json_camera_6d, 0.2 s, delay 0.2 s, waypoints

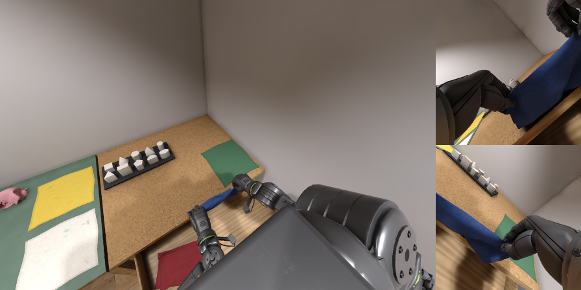R 83 192 664, -14 51 85, -53 -76 36, 0, tips 14 34 103, 17 45 105, 4 38 105, -11 38 102, -23 40 92. L -73 271 598, -26 14 96, 33 94 -5, 0, tips 12 -34 105, 18 -41 105, 3 -41 106, -11 -38 103, -23 -40 92. Base. Camera 1496, 0 -69 -72
{"right": {"position": [0.083, 0.192, 0.664], "rotation": [-0.833, 0.402, -0.382, -0.535, -0.763, 0.364], "gripper": 0.000, "thumb": [0.014, 0.034, 0.103], "index": [0.017, 0.045, 0.105], "middle": [0.004, 0.038, 0.105], "ring": [-0.011, 0.038, 0.102], "little": [-0.023, 0.040, 0.092]}, "left": {"position": [-0.073, 0.271, 0.598], "rotation": [0.908, -0.303, 0.291, 0.329, 0.943, -0.046], "gripper": 0.000, "thumb": [0.012, -0.034, 0.105], "index": [0.018, -0.041, 0.105], "middle": [0.003, -0.041, 0.106], "ring": [-0.011, -0.038, 0.103], "little": [-0.023, -0.040, 0.092]}, "base": [0.000, 0.000, 0.000]}

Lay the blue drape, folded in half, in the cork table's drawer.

{"right": {"position": [0.086, 0.190, 0.667], "rotation": [-0.833, 0.403, -0.379, -0.535, -0.762, 0.364], "gripper": 0.000, "thumb": [0.017, 0.063, 0.085], "index": [0.016, 0.028, 0.096], "middle": [0.005, 0.029, 0.099], "ring": [-0.011, 0.038, 0.102], "little": [-0.023, 0.041, 0.092]}, "left": {"position": [-0.068, 0.267, 0.595], "rotation": [0.906, -0.308, 0.290, 0.334, 0.942, -0.043], "gripper": 0.000, "thumb": [0.018, -0.072, 0.081], "index": [0.015, -0.019, 0.094], "middle": [0.004, -0.028, 0.098], "ring": [-0.011, -0.039, 0.103], "little": [-0.023, -0.040, 0.092]}, "base": [0.000, 0.000, 0.000]}
